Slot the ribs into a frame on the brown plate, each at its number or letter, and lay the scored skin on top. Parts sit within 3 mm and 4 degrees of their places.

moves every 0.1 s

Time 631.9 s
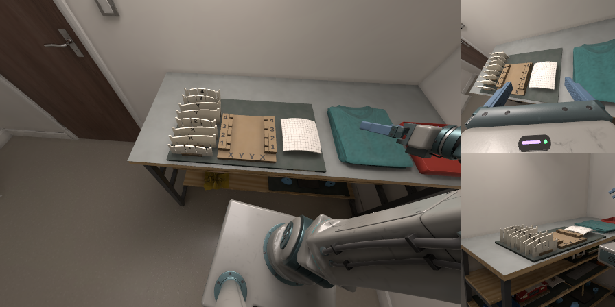C558 R604595332468558575594530517110e554517255 E515559

hold
B500500502
B500500506
B500500513
B500500521
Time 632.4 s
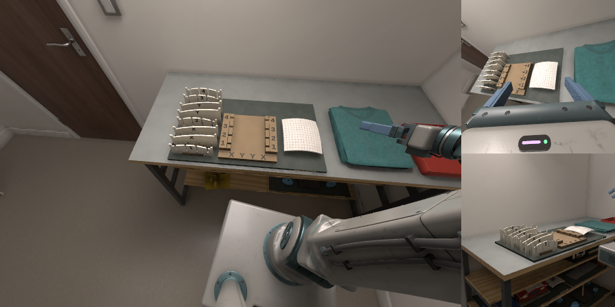C558 R604595332468558575594530517110e554517255 E515559

B500500527
B500500533
B500500539
R499500500 B500500545
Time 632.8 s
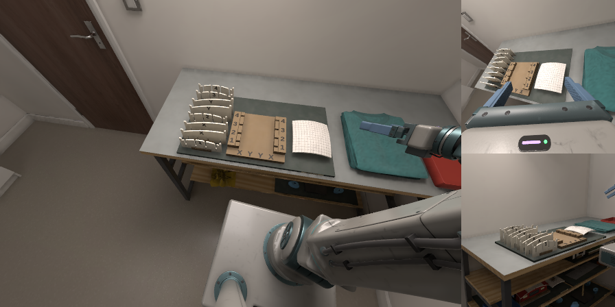C558 R604595332468558575594530517110e554517255 E515559

B500500551
B500500556
R500500501 B500500561
B500500565
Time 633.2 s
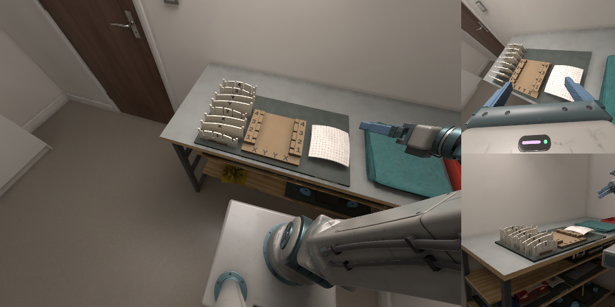C558 R604595332468558575594530517110e554517255 E515559

B500500570
B500500574
B500500578
B500500581
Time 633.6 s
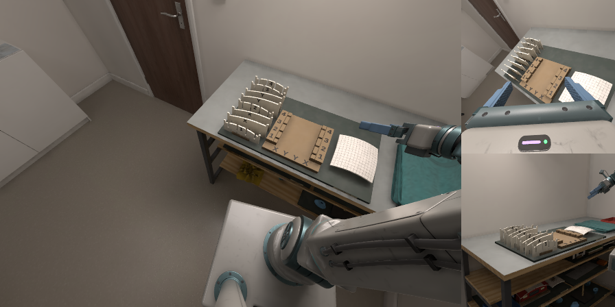C558 R604595332468558575594530517110e554517255 E515559

B500500585
R499500500 B500500587
B500500589
B500500590
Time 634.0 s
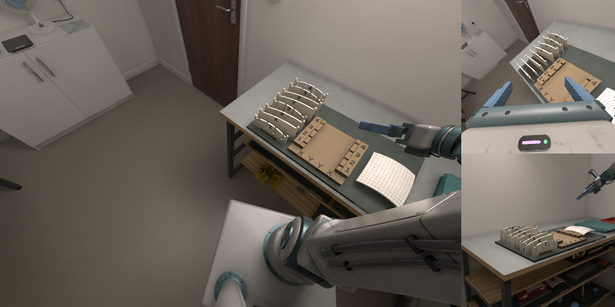C558 R604595332468558575594530517110e554517255 E515559

B500500591
B500500592
B500500592
B500500592
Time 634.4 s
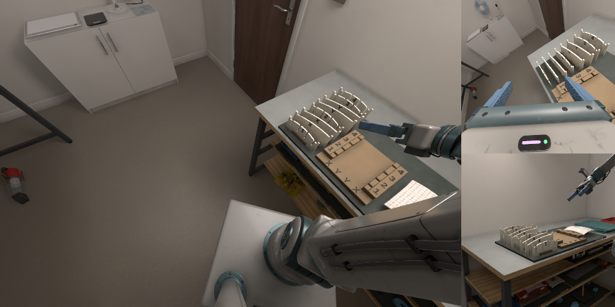C558 R604595332468558575594530517110e554517255 E515559

B500500590
B500500588
B500500586
B500500584
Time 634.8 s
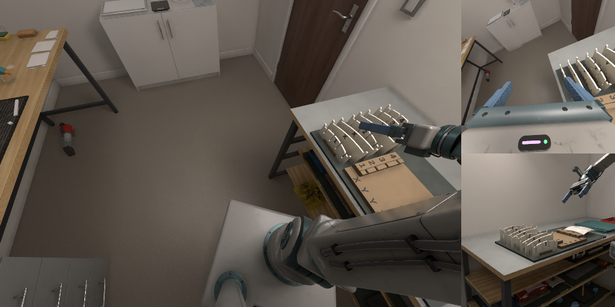C558 R604595332468558575594530517110e554517255 E515559

B500500581
B500500577
B500500573
B500500569
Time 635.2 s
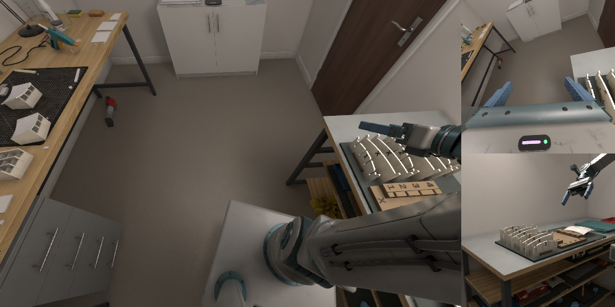C558 R604595332468558575594530517110e554517255 E515559

B500500565
R501500500 B500500560
B500500554
B500500548
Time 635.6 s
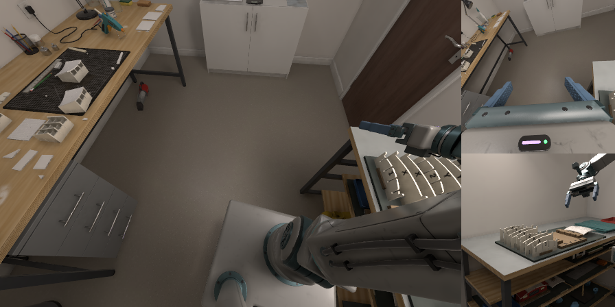C558 R604595332468558575594530517110e554517255 E515559

B500500542
R500500499 B500500537
B500500531
B500500524
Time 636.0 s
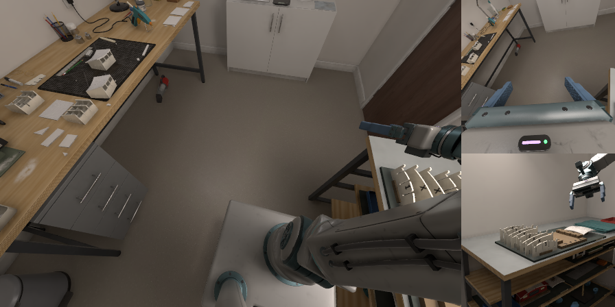C558 R604595332468558575594530517110e554517255 E515559

B500500517
R501500500 B500500511
hold
hold
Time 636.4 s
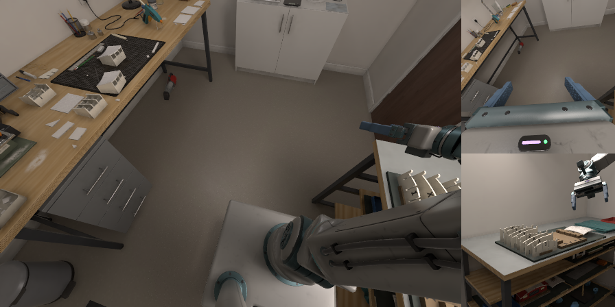C558 R604595332468558575594530517110e554517255 E515559

hold
B500500500 E499500
E488498
E467494
E438489
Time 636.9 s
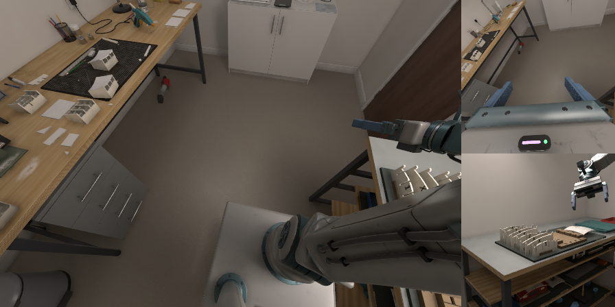C558 R597596338463558573593530523110e553517259 E511558

E408483
E380479
E357474
E340472
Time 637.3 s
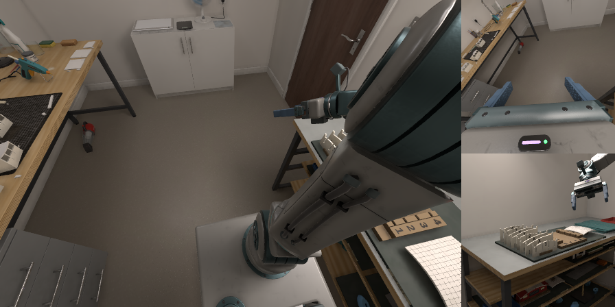C553 R537597369433558547570530565110e535518278 E483553

E329469
E325469
E327469
E337471
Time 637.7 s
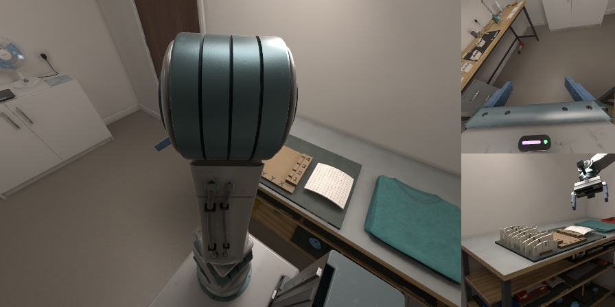C545 R439599355419558490510530595110e498521286 E442545

E353474
E376478
E403483
E435488
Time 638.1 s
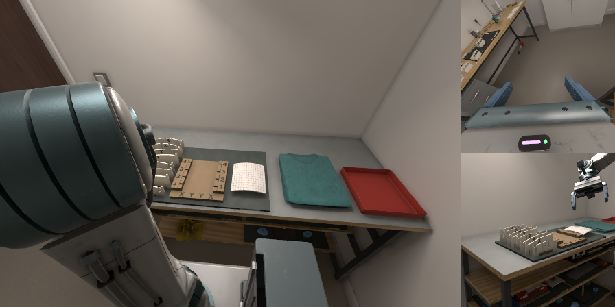C540 R386601305434558451462530587110e472523274 E412540

hold
hold
hold
hold
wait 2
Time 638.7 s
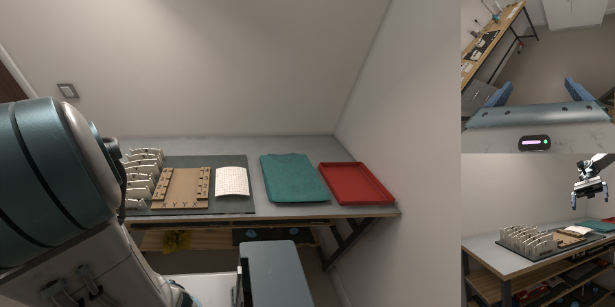C539 R380601295439558446454530584110e468523271 E407539

hold
B502500500
B508500498
B518500495
B528500491
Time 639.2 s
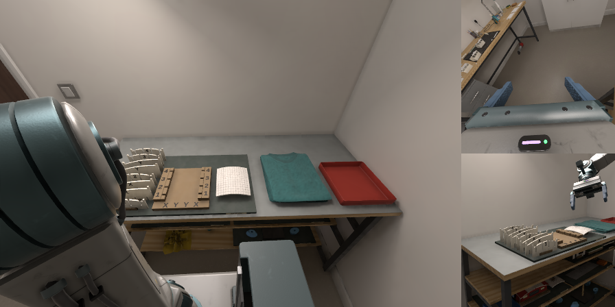C539 R380601295438557446454530584110e468523271 E407539

B538500487
B547499485
B555499483
B561499482
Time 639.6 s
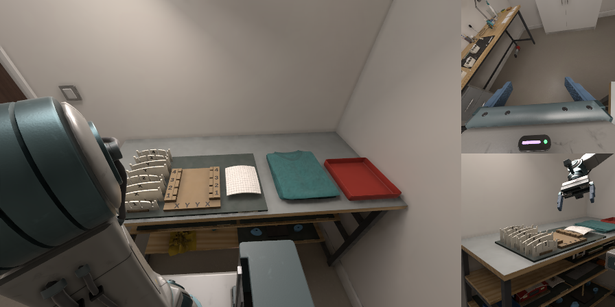C539 R380601295438557446454530584110e468523271 E407539

B566499481
B570499479
B572498479
B572498479
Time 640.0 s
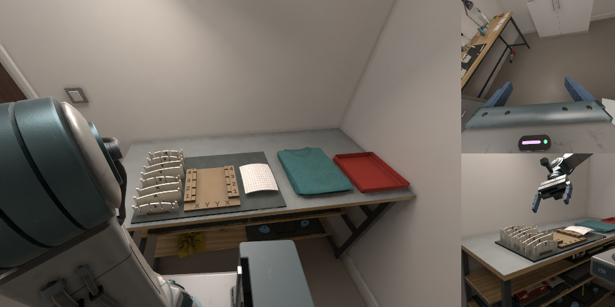C539 R380601295439558446454530584110e468523271 E407539

B572498479
B569499481
B566499482
B560499483
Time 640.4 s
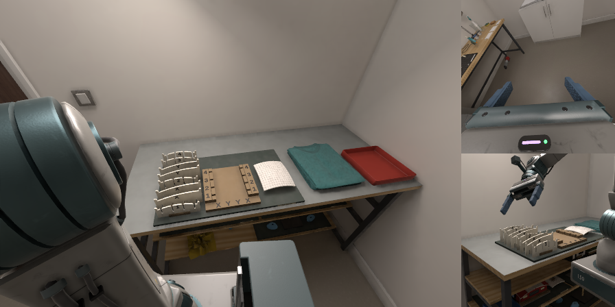C539 R380602295439558446454530584110e469523272 E407539

B554499484
B546499486
B537499489
B527499492
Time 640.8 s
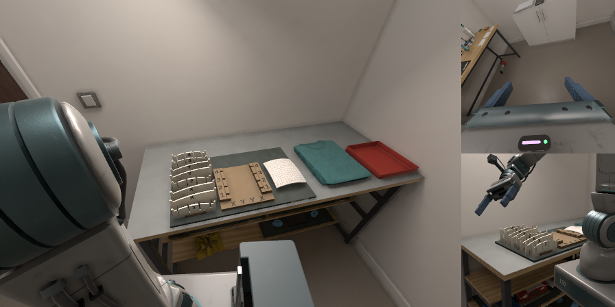C539 R380602295439558446454530584110e469523272 E407539

B517500497
hold
hold
hold
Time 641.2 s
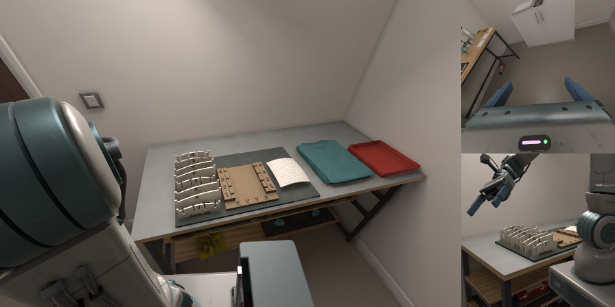C539 R380601295439558446454530584110e468523271 E407539

hold
hold
hold
hold
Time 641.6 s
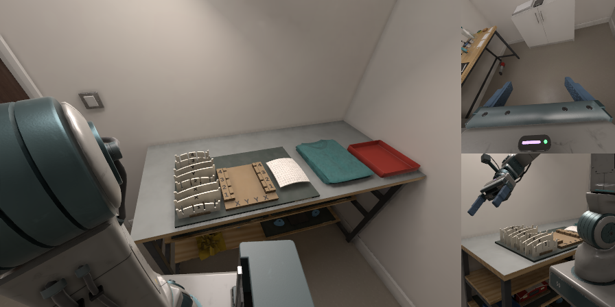C539 R380601295439558446454530584110e468523271 E407539

R500502500 B500500500
R500507500e500507500
R500514500e501515500
R500522500e500521500
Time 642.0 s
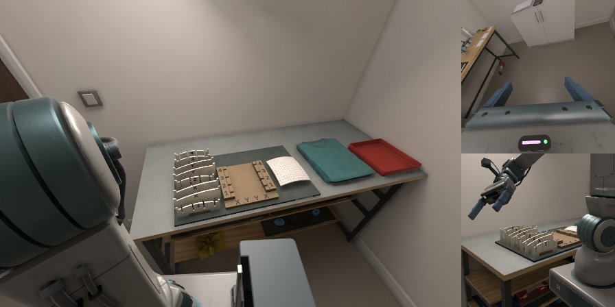C539 R380602295439558446454530584110e468522271 E407539

R500527500e496522501
R500527500e496522501
R500523500e499522500
R500520500e501522500
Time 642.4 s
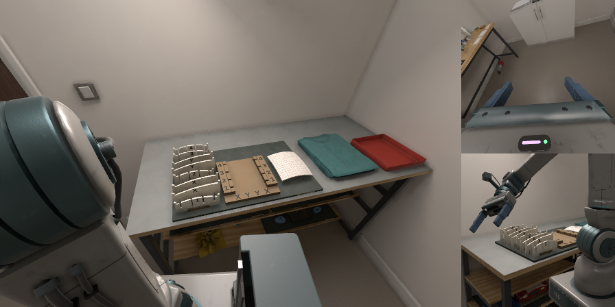C539 R380603295439558446454530584110e467522272 E407539

R500520500e501522500
R500521500e500522500
R500521500e501522500
R500521500e500522500
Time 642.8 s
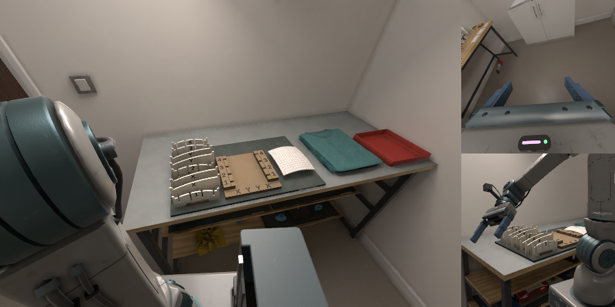C539 R380603295439558446454530584110e467522272 E407539

R500519500e502522500
R500513500e505520499
R500505500
hold
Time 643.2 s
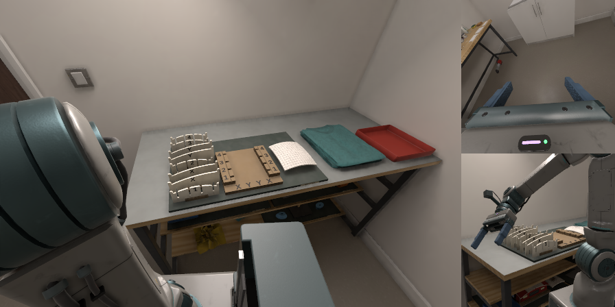C539 R380601295438557446454530584110e469523271 E407539

hold
hold
hold
R504502503501500498460
R509503507502500496460
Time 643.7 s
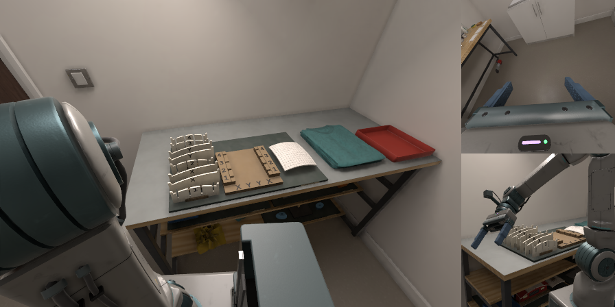C539 R381602295439558446455530584109e469523271 E407539

R517505512504500493460
R525507517506500490460
R533508523508500486460
R537509527510500484483
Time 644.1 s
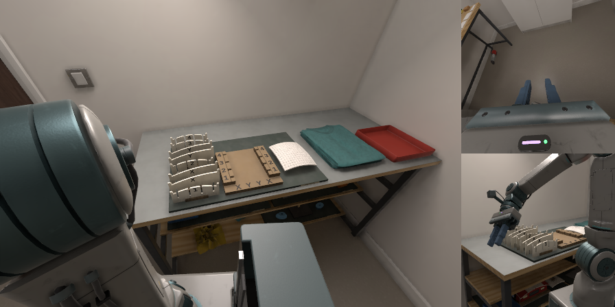C539 R390604302448570451458529586029e472523271 E407539

R539510528510499483500
R540510528510499483500
R541510528510500483500
R541509529510500483500
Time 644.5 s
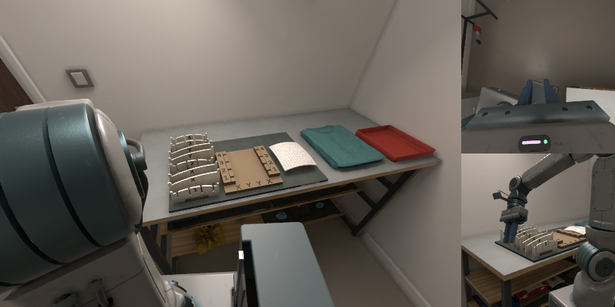C539 R407608314466586462464525590022e474523270 E407539

R541508529510500482500
R540508529510499482500
R540508528510499483500
R541508528510500483500
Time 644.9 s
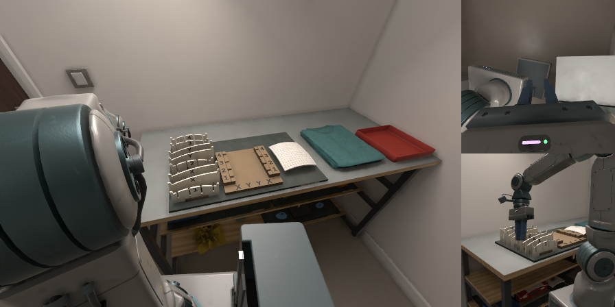C539 R423611326488596475469520593022e473523270 E407539

R541508529510500483500
R541507529510499482500
R541507529510499482500
R541507529510500483500
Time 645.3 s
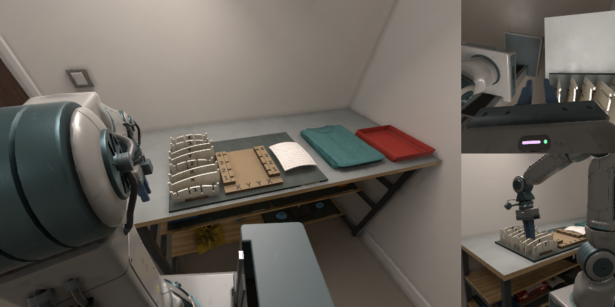C539 R440614338512599489473514595022e470523271 E407539

R541507528510500483500
R541506528510499483500
R540506529510499482500
R540507529510500483500
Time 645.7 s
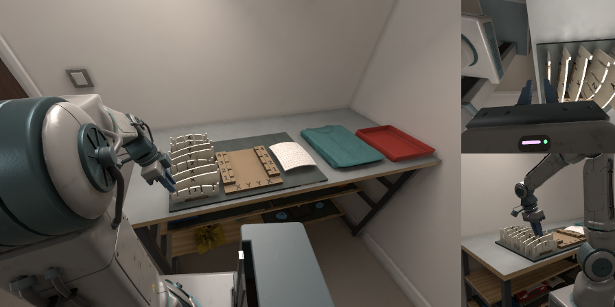C539 R456616350535594503475506597022e465523274 E407539

R536510525509500484500
R531513521508499487500
R520513514505499491500
R510512508503500495500
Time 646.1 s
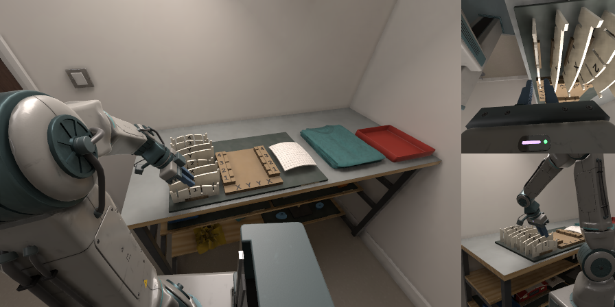C539 R469621358551585512475501597022e458524279 E407539

R504507502
R501503500
hold
hold
hold
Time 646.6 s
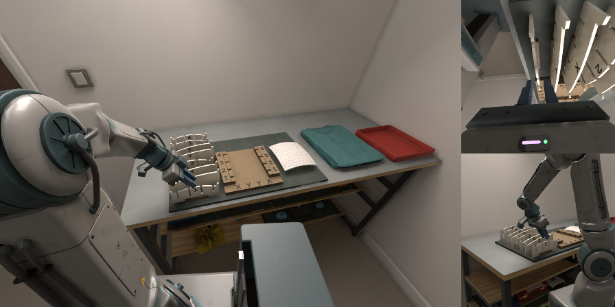C539 R470623359552584513476500597022e456525280 E407539

hold
R501504500
R502509500
R503517500
R503523500
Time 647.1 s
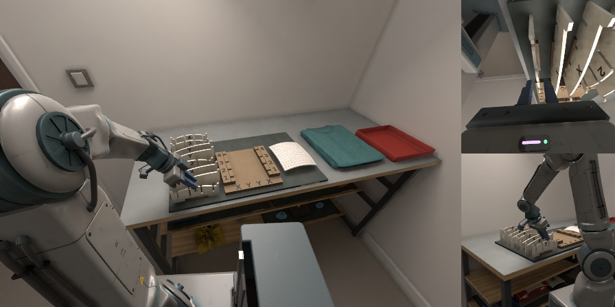C539 R470626359552584513476500597022e453525281 E407539

R502527499
R501525500
R500520500
R500513500
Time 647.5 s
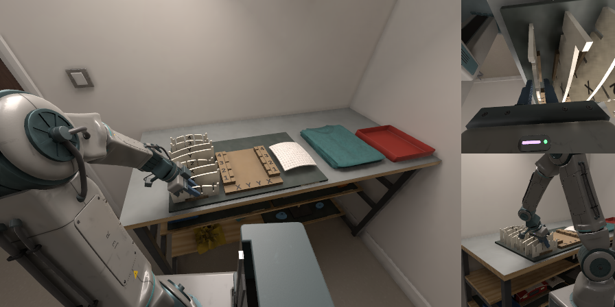C539 R471636359553584513476500597022e446528286 E407539

R500506500
R500502500
hold
hold
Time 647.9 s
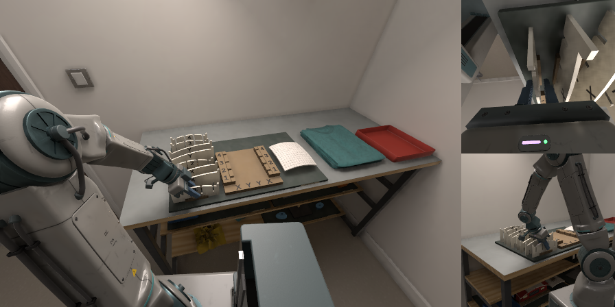C539 R471638359552584513475500597022e445528287 E407539

R500500499500500500478
hold
hold
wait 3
R500499500
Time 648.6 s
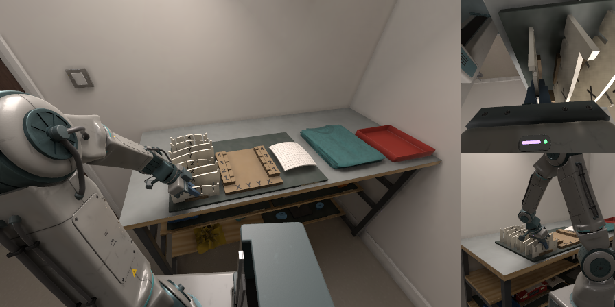C539 R471638359552584513475500597004e445528287 E407539

R500494500
R500488500
R502478501
R505469502
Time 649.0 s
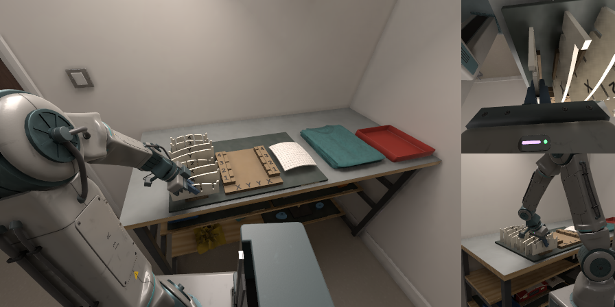C539 R471635359552584513475500597004e448527285 E407539

R514462506
R524461511
R536468517
R543477520
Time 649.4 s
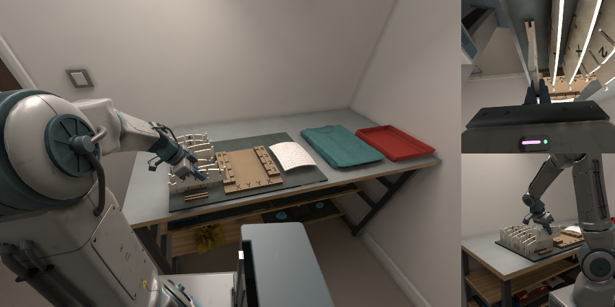C539 R480619363552584513475500597004e458524280 E407539

R548484521
R549486522
R549487523
R548487523
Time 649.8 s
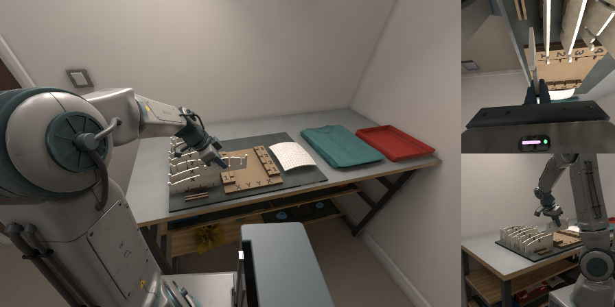C539 R500612372552584513476500597004e457526286 E407539

R548489522
R548494521
R543508520
R536522517
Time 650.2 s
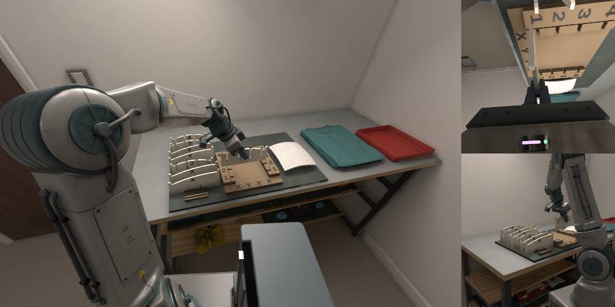C539 R519611381552584513476500597004e455529298 E407539

R522532511
R511535505
R503528501
R500518500
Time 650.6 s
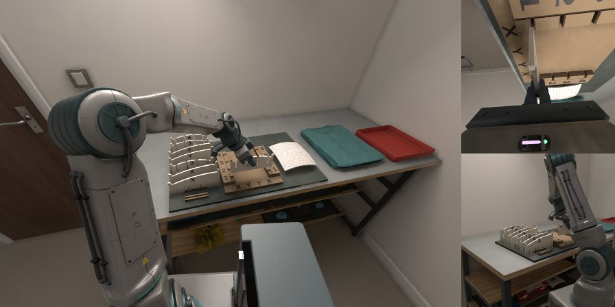C539 R526623384553584513476500597004e455534309 E407539

R499508499501500500500
hold
hold
hold
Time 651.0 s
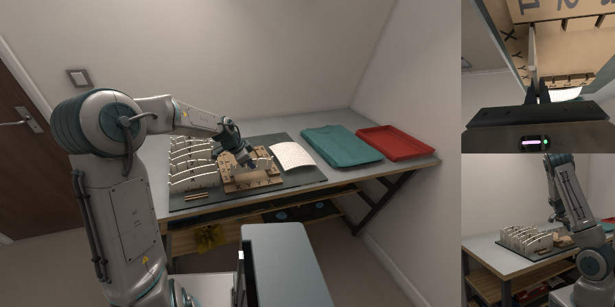C539 R526626384553584514476499597004e454535310 E407539

R500503501
R500506501499500500500
R500509501
R500510500
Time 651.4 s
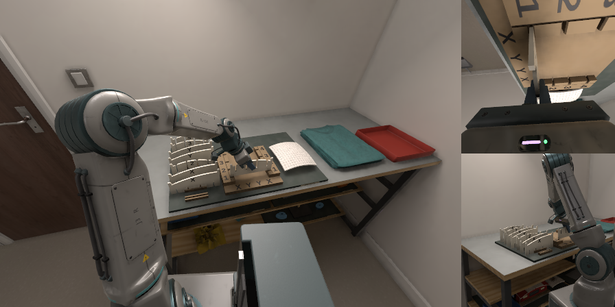C539 R526628385553584513476500597004e454536311 E407539

R500511500
R500512500
R500512500
R500511500
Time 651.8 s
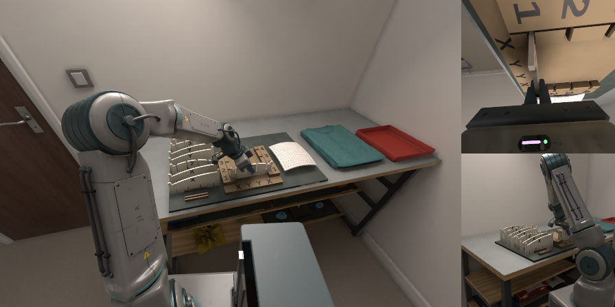C539 R526632385553584513476500597005e453537314 E407539

R500506500
R500502500
hold
hold
R500502500500500500517
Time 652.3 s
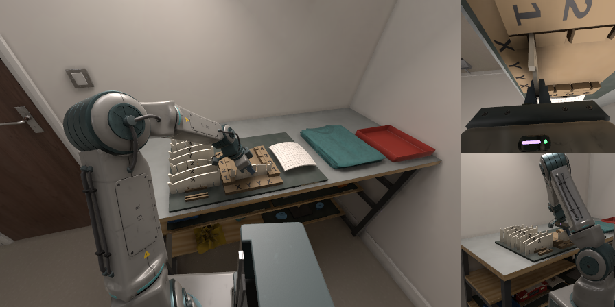C539 R526634385553584513475500597005e453538315 E407539

hold
hold
hold
R500496500
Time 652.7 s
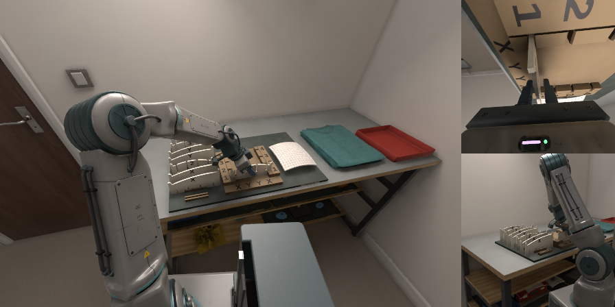C539 R526634385553584513475500597022e453538315 E407539

R500491500
R499480500
R499468500
R498456500
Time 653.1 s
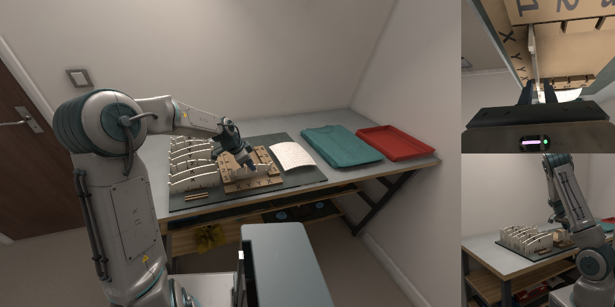C539 R525627385553584513475500597022e454535311 E407539

R496448500
R484449502500500499500e504488473
R470457504500500498500
R456470506500500498500
